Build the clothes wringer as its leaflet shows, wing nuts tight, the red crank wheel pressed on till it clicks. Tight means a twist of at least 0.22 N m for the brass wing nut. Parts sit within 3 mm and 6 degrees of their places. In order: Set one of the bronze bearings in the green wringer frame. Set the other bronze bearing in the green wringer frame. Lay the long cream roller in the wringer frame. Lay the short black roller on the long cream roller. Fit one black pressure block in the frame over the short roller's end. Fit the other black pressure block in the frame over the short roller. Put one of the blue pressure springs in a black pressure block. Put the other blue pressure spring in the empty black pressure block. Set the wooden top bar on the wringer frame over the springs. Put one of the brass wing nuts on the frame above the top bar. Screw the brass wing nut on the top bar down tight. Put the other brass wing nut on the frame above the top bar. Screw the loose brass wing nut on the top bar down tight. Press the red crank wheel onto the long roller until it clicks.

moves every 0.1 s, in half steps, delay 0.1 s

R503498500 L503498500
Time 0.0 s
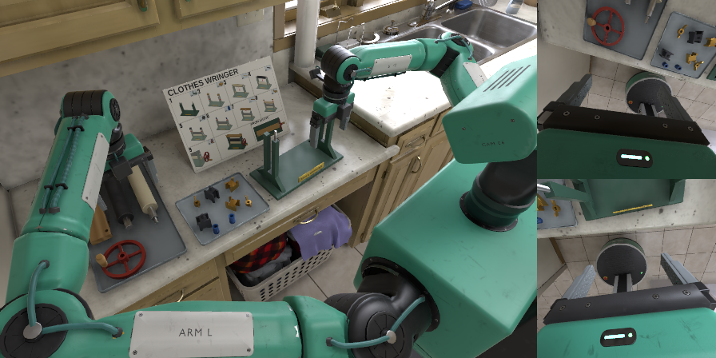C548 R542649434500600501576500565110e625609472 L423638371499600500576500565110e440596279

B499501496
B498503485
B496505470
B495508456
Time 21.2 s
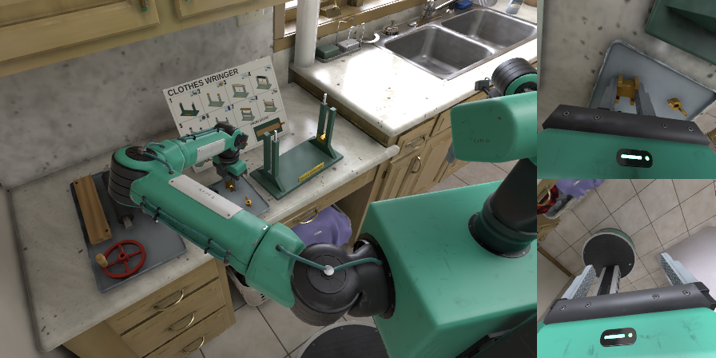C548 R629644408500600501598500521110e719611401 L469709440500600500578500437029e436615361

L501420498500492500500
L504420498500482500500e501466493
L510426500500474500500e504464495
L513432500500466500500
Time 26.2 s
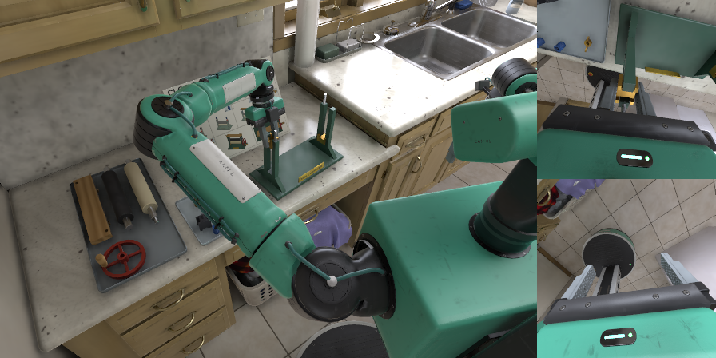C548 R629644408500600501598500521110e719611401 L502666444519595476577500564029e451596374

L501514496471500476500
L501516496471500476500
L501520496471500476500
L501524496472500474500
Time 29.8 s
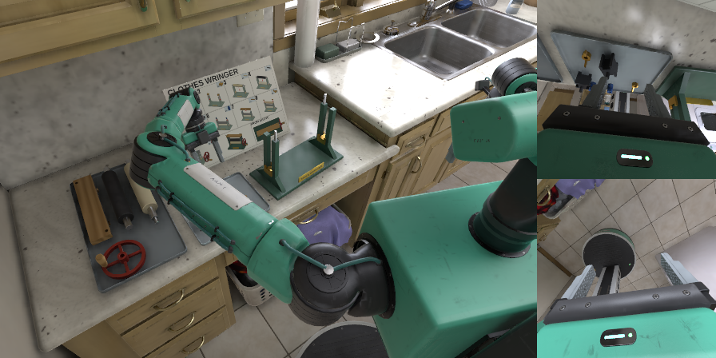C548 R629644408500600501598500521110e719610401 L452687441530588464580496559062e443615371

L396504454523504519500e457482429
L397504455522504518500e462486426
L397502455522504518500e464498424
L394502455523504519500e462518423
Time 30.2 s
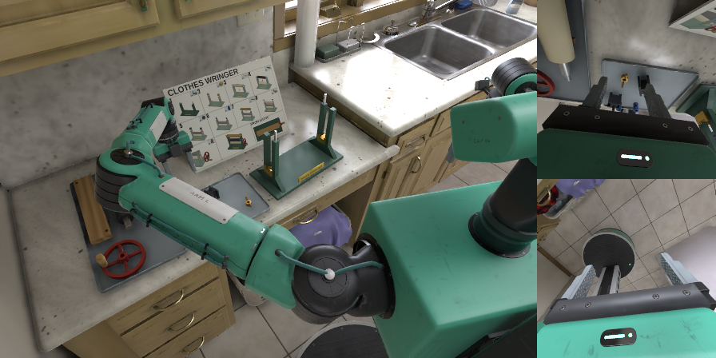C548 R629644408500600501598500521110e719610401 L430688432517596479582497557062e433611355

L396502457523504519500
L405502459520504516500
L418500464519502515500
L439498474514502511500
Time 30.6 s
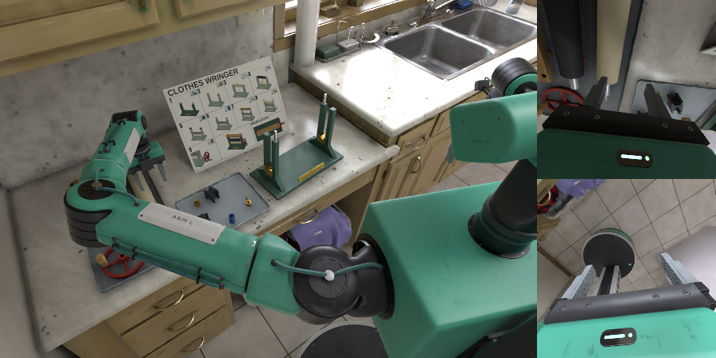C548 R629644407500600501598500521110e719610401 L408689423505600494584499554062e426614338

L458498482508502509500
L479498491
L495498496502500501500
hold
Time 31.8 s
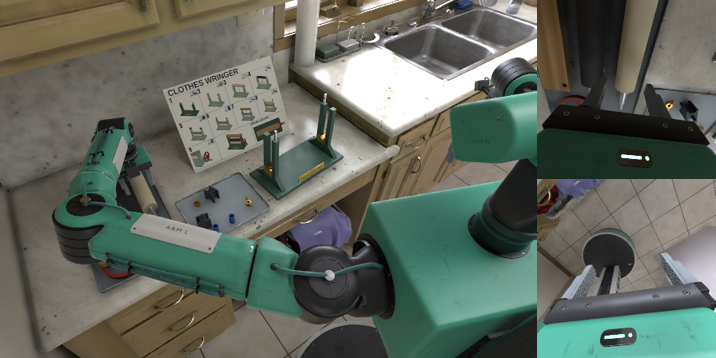C548 R629644408500600501598500521110e719610401 L400689421500600500585500553062e424616331

L462526569
L460536568500502503500
L475552544
L490562518
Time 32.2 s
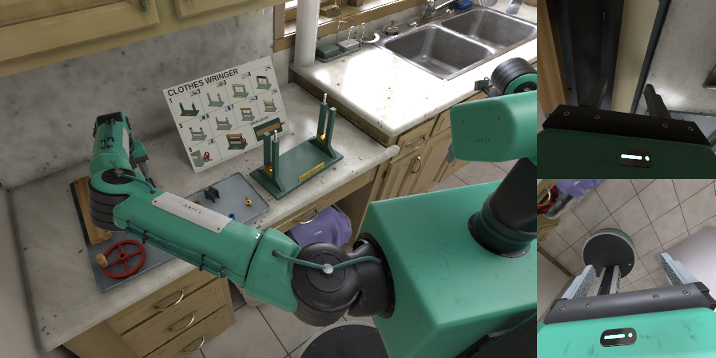C548 R629644408500600501598500521110e719610401 L393696434500600500585500553062e430618349

L499554502
L500538497
L501518498
hold
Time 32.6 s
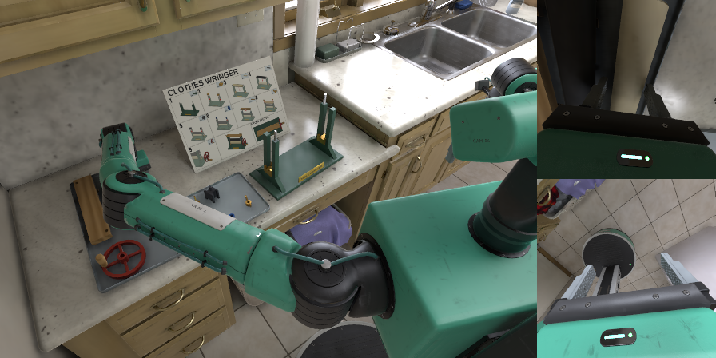C548 R629644407500600501598500521110e719610401 L392707435500600500585500553062e432625354

hold
hold
L503496497500500500460
L501496498500500500460
L501498498500500500460
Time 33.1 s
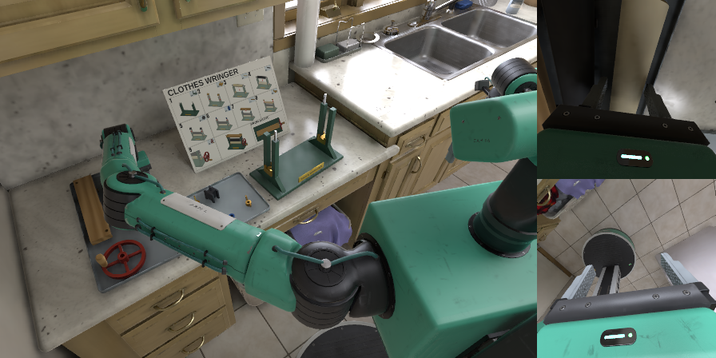C548 R629644408500600501598500521110e719610401 L392707435500600500585500552052e432625354

L500498497502500501460
L500498497502500501490
L500498497500500500490
L500498497500500500490
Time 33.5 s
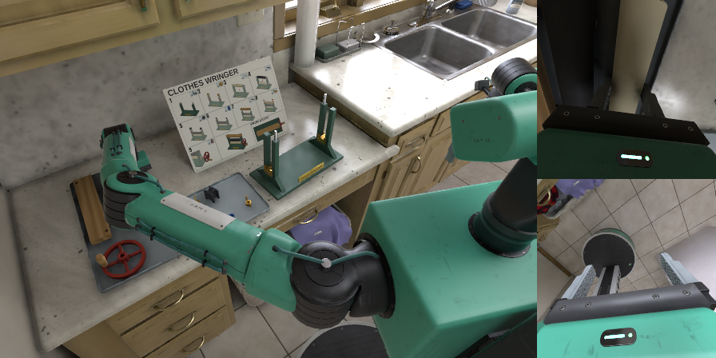C548 R629644408500600501598500521110e719610401 L392707436500600500585500552048e432625354

hold
hold
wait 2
Re499502502 L501468498e502480501
L507438498500496503500
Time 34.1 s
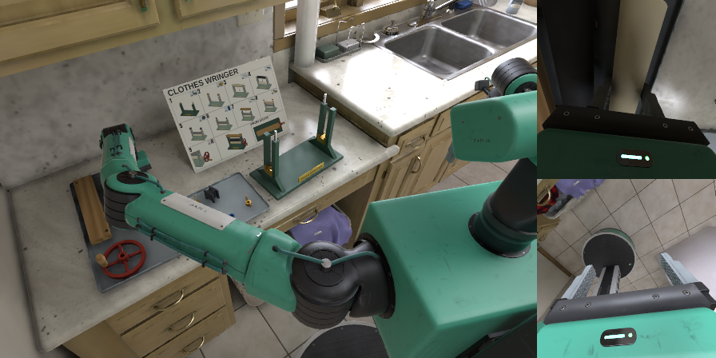C548 R629644408500600501598500521110e719610401 L392707435501600500585499552048e432625354

L531414500502490501500
L561408498500482500500
L581412499500474500500
L594418502501470498500e493456477
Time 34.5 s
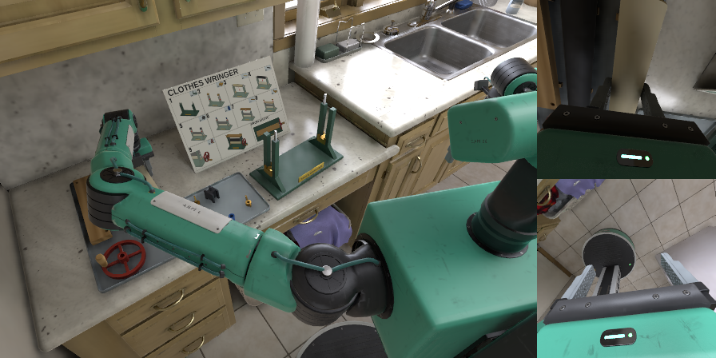C548 R629644408500600501598500521110e719610401 L399691435499600500580500560048e430617349

L597426501501470498500e496462479
L598424503501468498500e500462487
L598424500498468499500e503466493
L598424500498470499500e506470499
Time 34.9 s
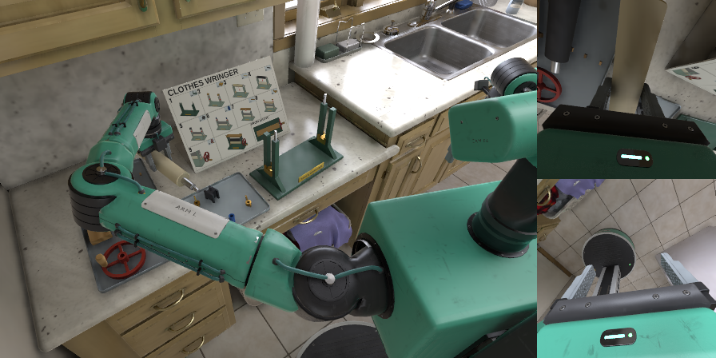C548 R629644408500600501598500521110e719610401 L419677435499600501564500577048e428609342

L600424504500470500500e509468505
L599426505501470498500e513462513
L600428507501470498500
L602430508498470499500
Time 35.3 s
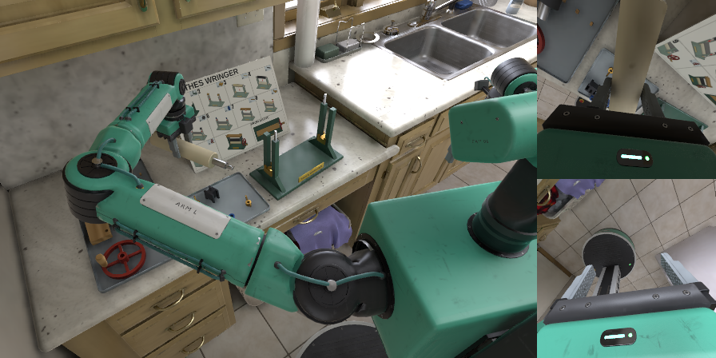C548 R629644408500600501598500521110e719610401 L438663436500600500545500590048e430602342

L604432512498470499500
L604432515501470498500e528460538
L604436518501468498500e533456542
L603438522500468500500e539456547
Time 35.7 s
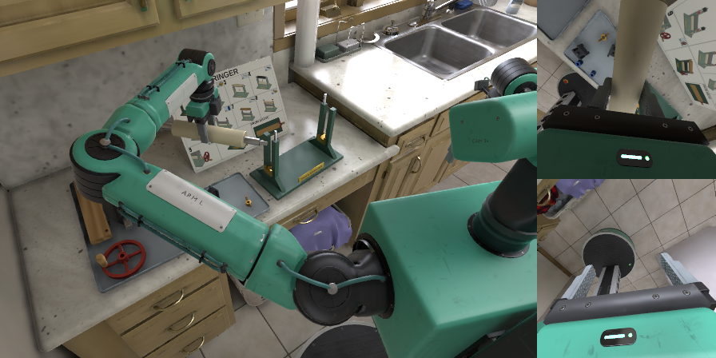C548 R629644408500600501598500521110e719610401 L459651439500600500523500597048e433595347

L605446526500470500500e544460554
L608454529500470500500e549464558
L610468530500470500500e552468560
L610478530501470498500e556470561
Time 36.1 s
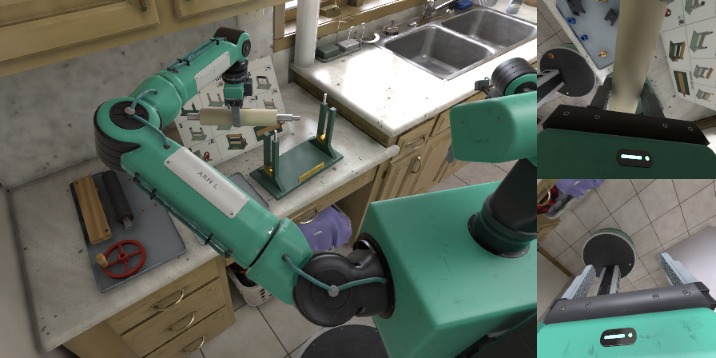C548 R629644408500600501598500521110e719610401 L481641444500600500500500600048e442586356

L611488528501470498500e559474561
L609492527500470500500e562478560
L612498527502470501500e568482563
L612500527502470501500e572486561
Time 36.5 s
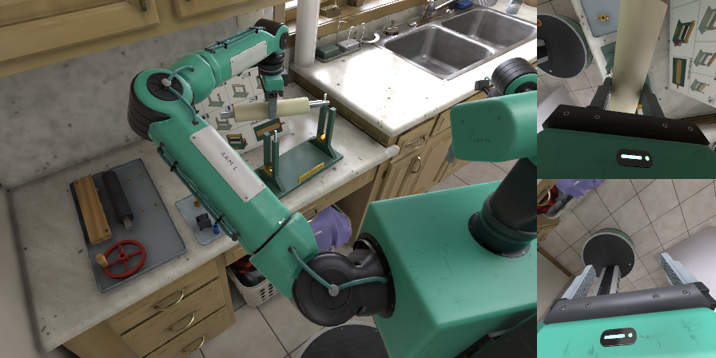C548 R629644408500600501598500521110e719610401 L504640451500600500477500597048e454580369

L611504525501470498500e574488558
L608506526501470498500e577492557
L611510525501468498500e583496557
L608510526500470500500e585500554
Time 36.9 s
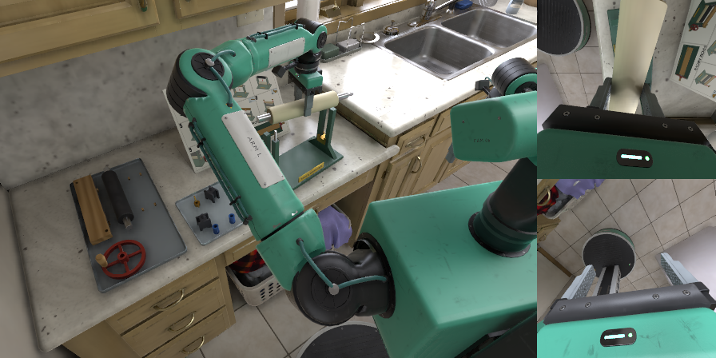C548 R629644408500600501598500521110e719610401 L528643457500600500455500590048e469577380

L598510523500472500500e580504547
L587508519503476500500e572506541
L564506513503482500500e558502527
L542500508501488498500e553486514
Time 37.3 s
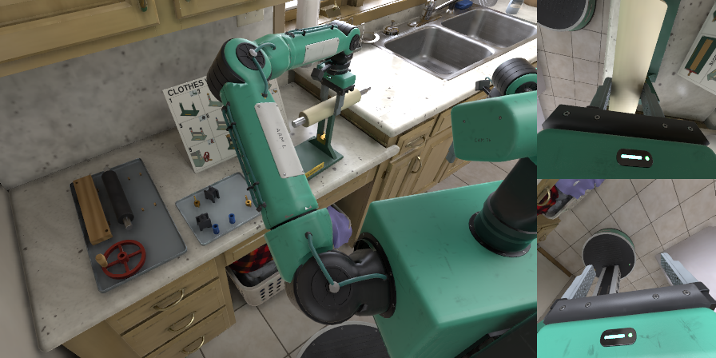C548 R629644408500600501598500521110e719610401 L548646462500600500439500579048e486577390

L519496502e535484505
Le517490501
hold
L497494497
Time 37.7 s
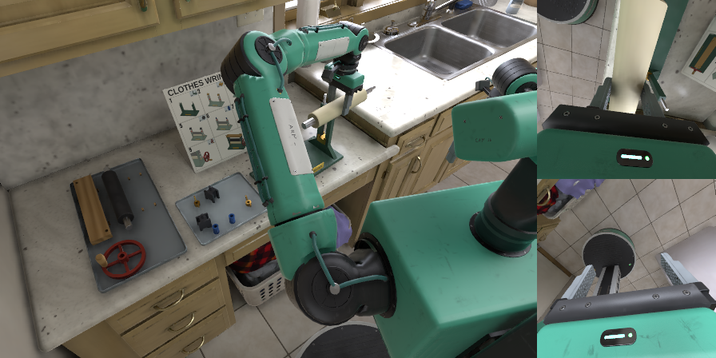C548 R629644408500600501598500521110e719610401 L552647463500600500436500577048e493574391

hold
hold
L497494495
hold
hold
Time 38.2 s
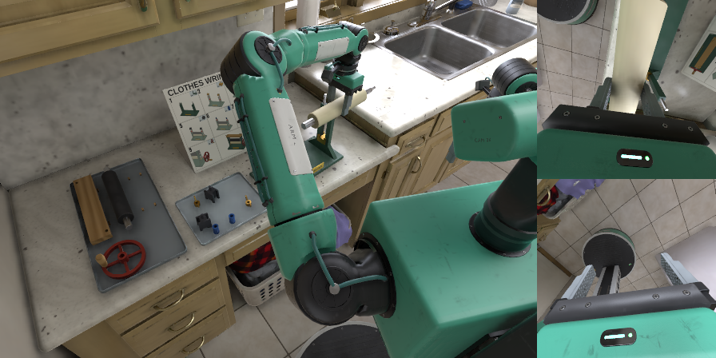C548 R629644408500600501598500521110e719610401 L552648462500600500436500577048e493574391

hold
L498492496
hold
L481492498
L449494500
L416494502
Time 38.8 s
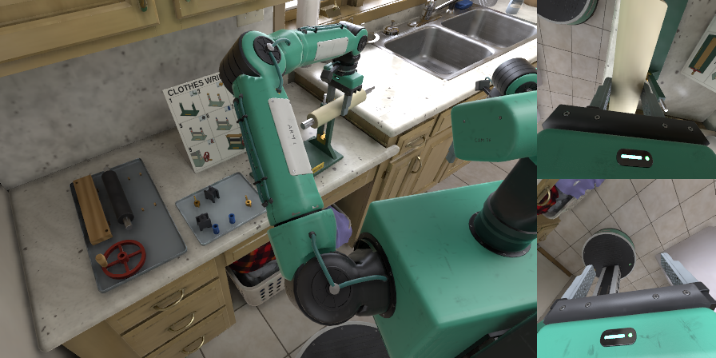C548 R629644408500600501598500521110e719610401 L551647462500600500436500577048e492574391

L394496504e441510481
L397502504e447512483
L421516503e460518488
L453530501e477522500
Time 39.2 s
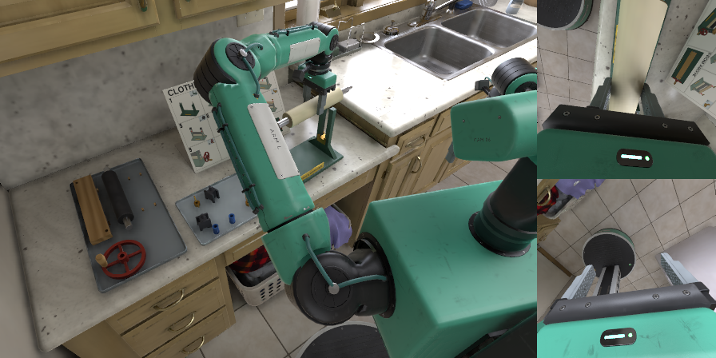C548 R629644408500600501598500521110e719610401 L531648464500600500436500577048e480576387

L480540499e491522508
L497538497e498520512
L501530496e501518511
L501522496e502516510
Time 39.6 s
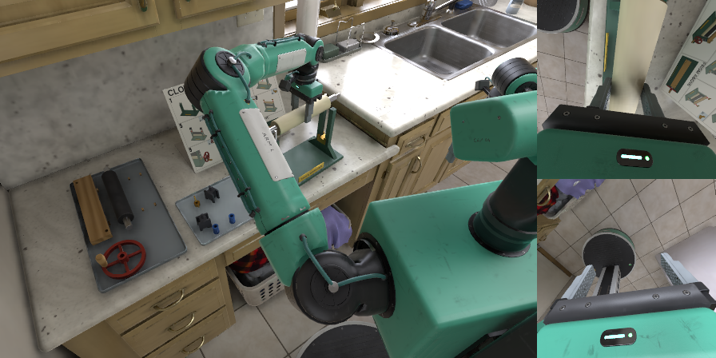C548 R629644408500600501598500521110e719610401 L525657465500600500436500577048e476580387

L498520496e502514510
L500526497e502516510
L500536497e503520513
L500550497e502528517
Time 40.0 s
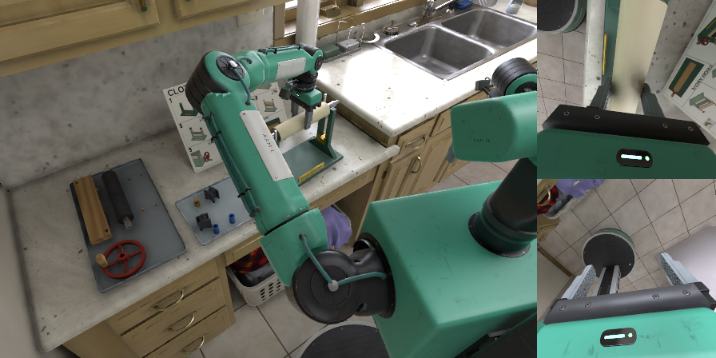C548 R629644408500600501598500521110e719610401 L526663464500600500436500577048e476582388

L500564497e502536520
L498574496e504542521
L498580496e506542521
L498570496
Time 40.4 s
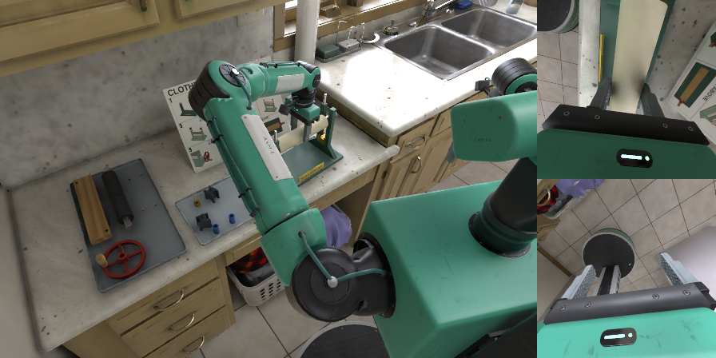C548 R629644408500600501598500521110e719610401 L526677465500600500436500577048e476589391

L500550497
L500534497
L500524497
L500514497
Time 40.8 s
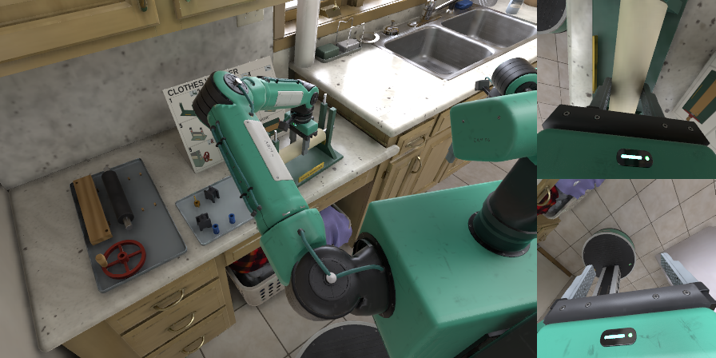C548 R629644408500600501598500521110e719610401 L526690465500600500436500577048e476596394

L498506496
hold
hold
hold
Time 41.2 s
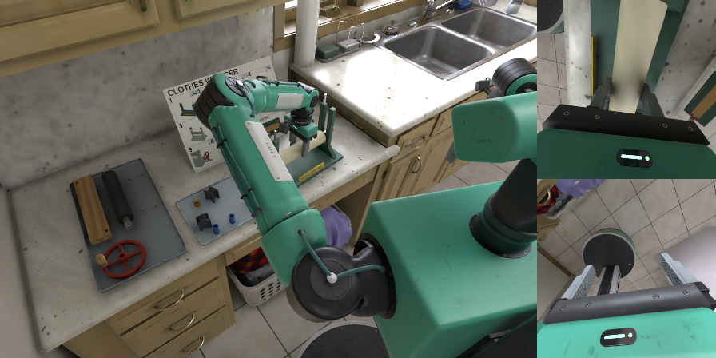C548 R629644408500600501598500521110e719610401 L526692465500600501436500577048e477597395

L498508496500500500517
hold
L500502497
L500488497
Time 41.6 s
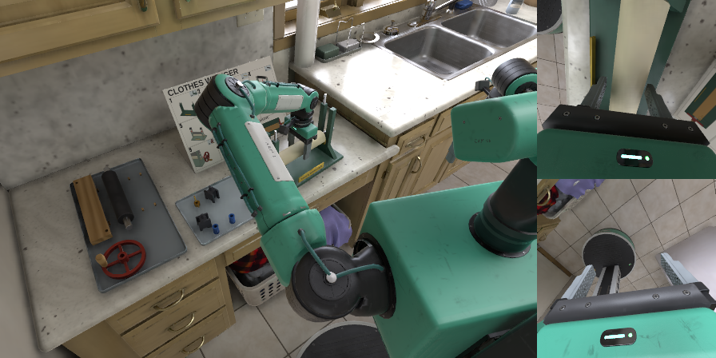C548 R629644408500600501598500521110e719611401 L526693465500600500436500577065e477597395

L500460497
L498432496e499468489
L497406497e501454483
L500390497e501450480
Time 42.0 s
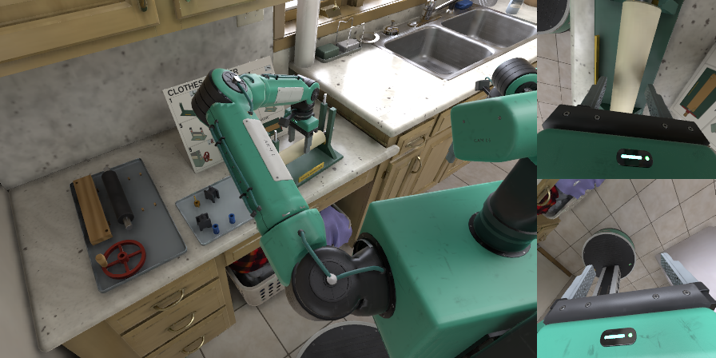C548 R629644408500600501598500521110e719610401 L525683464500600501436499577065e476593393

L500382497e501452480
L494388498e499458479
L465412492500510500500e481472472
L434444483498522499500e458488466
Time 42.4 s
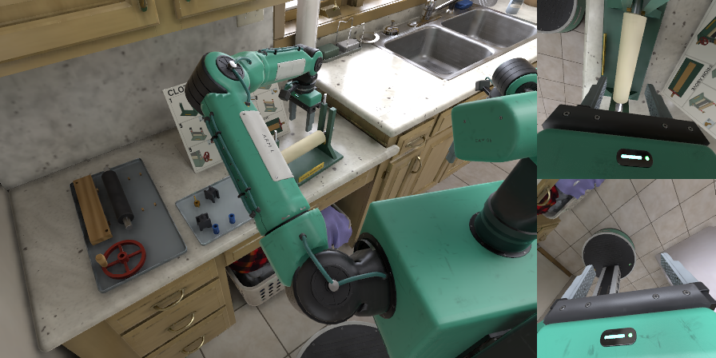C548 R629644408500600501598500521110e719610401 L525660464500600501437499577065e475582388

L404470476498530499500e440502459
L388486473500534500500e433512456
L386494472500536500500e433518453
L387496470500538500500e435518453
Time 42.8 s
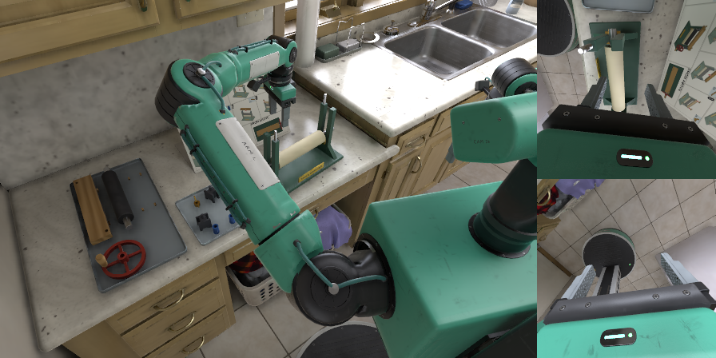C548 R629644408500600501598500521110e719611401 L505654460500600501455500589065e464581379

L388500466500536500500e438520452
L388504463500536500500e442524451
L390510457499536502500e445526447
L393516454499536502500e442540445
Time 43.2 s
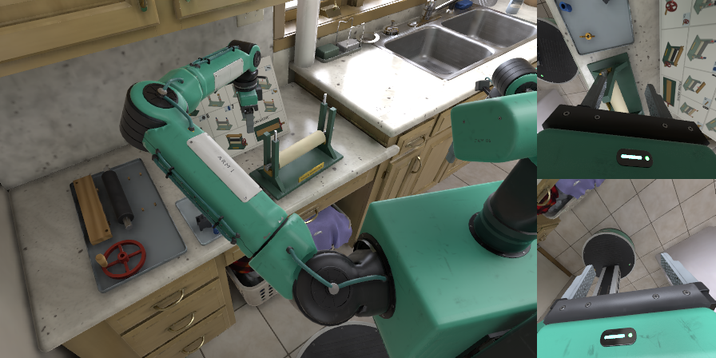C548 R629644408500600501598500521110e719610401 L481655453501600500481500598065e450585367

L398520451500536500500e440550444
L401526448500536500500
L403528442500536500500
L407532440500536500500
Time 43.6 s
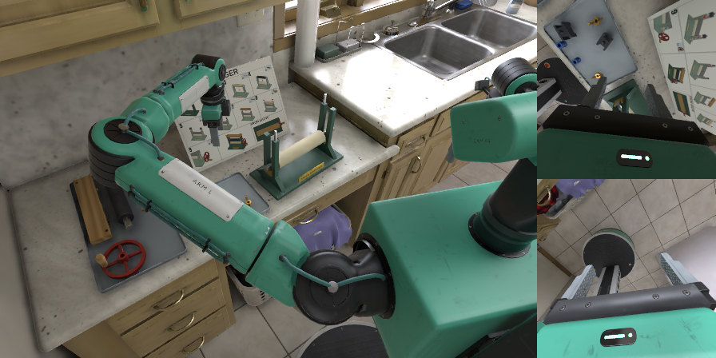C548 R629644408500600501598500521110e719610401 L460660443501600500507500600065e437594354

L408534438500536500500e465530438
L410536440499536502500
L409536444499536502500
L406538447500536500500
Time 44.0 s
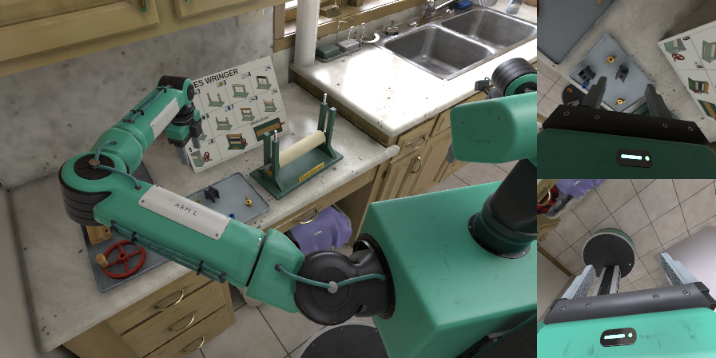C548 R629644408500600501598500521110e719610401 L440667431500600500533500594065e429601340

L405538449500536500500
L404538450502536501500
L401536453502538501500
L400536458500536500500
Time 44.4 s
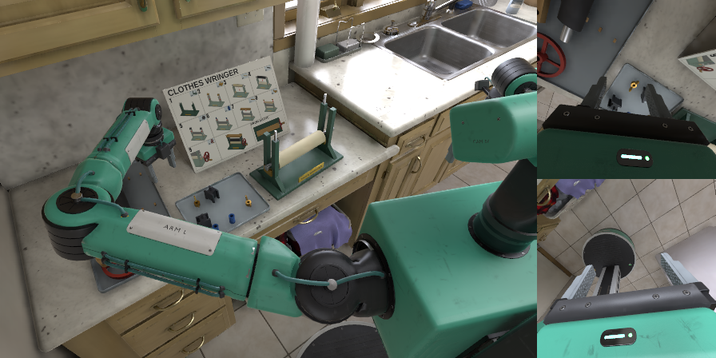C548 R629644408500600501598500521110e719610401 L419676421501600500557499582065e425609329

L399534462499536502500
L401534463500536503500
L407532468500534503500
L415528472500530500500
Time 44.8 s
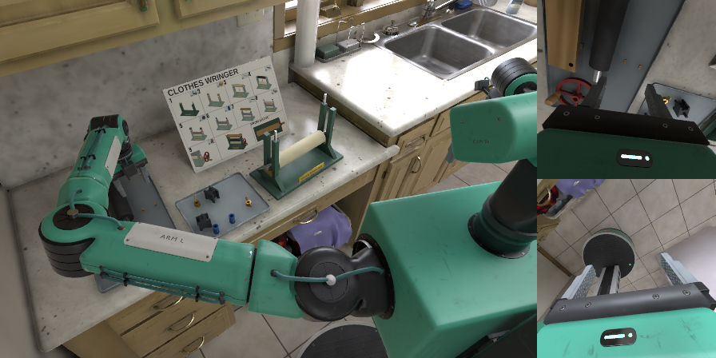C548 R629644408500600501598500521110e719610401 L398684414500600500576500565065e423614324

L437520480500522500500
L459512487500514503500
L481504492500508503500
hold
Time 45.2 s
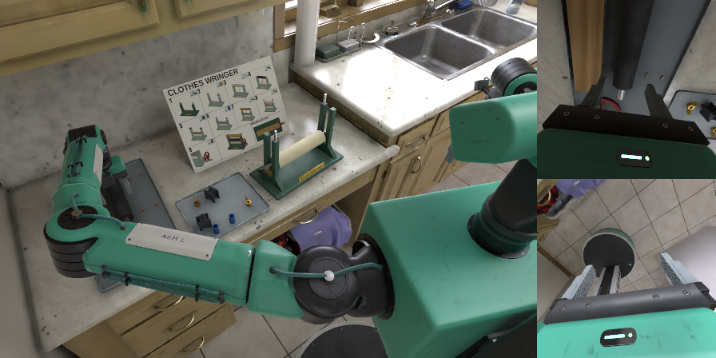C548 R629644408500600501598500521110e719610401 L386688410500600500585500553065e423617325

hold
L503498500
L500500503
L487504526e510494544
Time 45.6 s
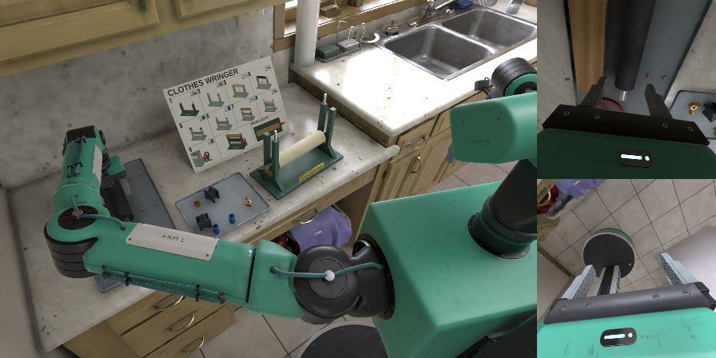C548 R629644408500600501598500521110e719610401 L385688410500600500585500553065e423617325

L471512549
L459524567502498501500
L459540567
L472554544
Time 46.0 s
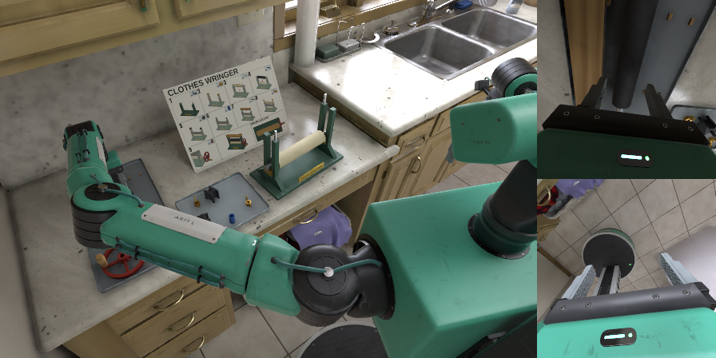C548 R629644408500600501598500521110e719611401 L379693421500600500585500553065e426618339

L489564517
L497556500
L501538498
L501518498
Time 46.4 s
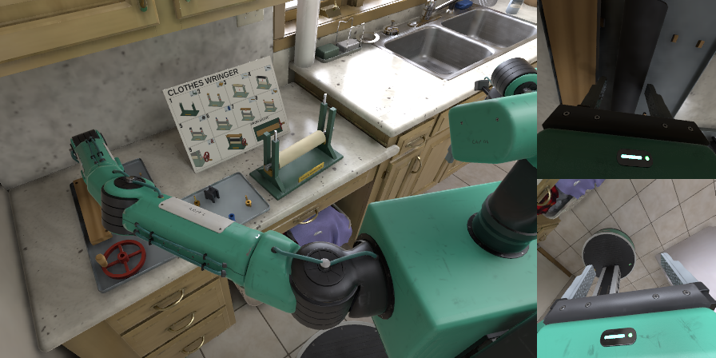C548 R629644407500600501598500521110e719611401 L376705425500600500585500553065e431627352

hold
hold
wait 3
L504496498
L506494499
